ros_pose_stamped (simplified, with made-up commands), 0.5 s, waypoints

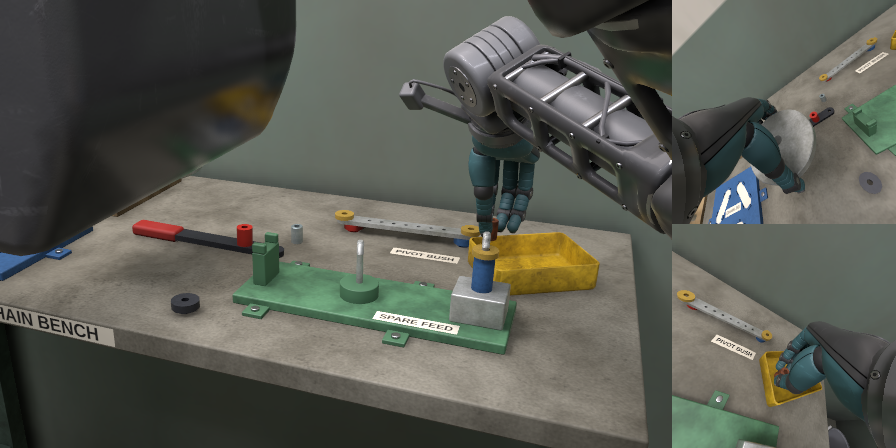R 564 -192 80, -1 0 -100, 99 -13 -1, 8, tips 15 35 124, 22 57 125, 4 58 125, -12 51 121. L 442 187 132, -1 0 -100, -100 0 1, 96, tips 16 4 124, 21 -119 114, 4 -118 118, -13 -115 118. Base. Camera -218 -278 383, 87 31 -38, 34 -94 1
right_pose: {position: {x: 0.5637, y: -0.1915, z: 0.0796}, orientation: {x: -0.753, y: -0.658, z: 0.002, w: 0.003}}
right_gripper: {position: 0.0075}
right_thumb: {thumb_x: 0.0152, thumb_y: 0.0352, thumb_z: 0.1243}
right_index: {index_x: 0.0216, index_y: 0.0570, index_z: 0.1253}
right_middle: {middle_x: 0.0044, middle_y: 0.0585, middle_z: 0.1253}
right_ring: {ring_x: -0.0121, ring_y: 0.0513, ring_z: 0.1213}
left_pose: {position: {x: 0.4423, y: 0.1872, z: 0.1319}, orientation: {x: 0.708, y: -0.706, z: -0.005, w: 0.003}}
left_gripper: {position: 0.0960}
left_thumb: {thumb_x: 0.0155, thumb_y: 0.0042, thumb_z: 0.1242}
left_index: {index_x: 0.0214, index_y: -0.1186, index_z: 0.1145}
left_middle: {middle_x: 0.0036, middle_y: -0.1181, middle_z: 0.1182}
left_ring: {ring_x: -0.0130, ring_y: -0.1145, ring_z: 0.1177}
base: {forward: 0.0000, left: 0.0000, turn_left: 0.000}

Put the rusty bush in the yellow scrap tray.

right_pose: {position: {x: 0.6038, y: -0.2363, z: 0.0638}, orientation: {x: -0.802, y: -0.597, z: -0.002, w: 0.002}}
right_gripper: {position: 0.0000}
right_thumb: {thumb_x: 0.0152, thumb_y: 0.0467, thumb_z: 0.1203}
right_index: {index_x: 0.0206, index_y: 0.0505, index_z: 0.1233}
right_middle: {middle_x: 0.0044, middle_y: 0.0535, middle_z: 0.1234}
right_ring: {ring_x: -0.0121, ring_y: 0.0512, ring_z: 0.1213}
left_pose: {position: {x: 0.4433, y: 0.1875, z: 0.1357}, orientation: {x: 0.708, y: -0.706, z: -0.004, w: 0.001}}
left_gripper: {position: 0.0925}
left_thumb: {thumb_x: 0.0130, thumb_y: -0.0389, thumb_z: 0.1222}
left_index: {index_x: 0.0194, index_y: -0.1056, index_z: 0.1195}
left_middle: {middle_x: 0.0050, middle_y: -0.1011, middle_z: 0.1218}
left_ring: {ring_x: -0.0102, ring_y: -0.1053, ring_z: 0.1207}
base: {forward: 0.0000, left: 0.0001, turn_left: 0.000}
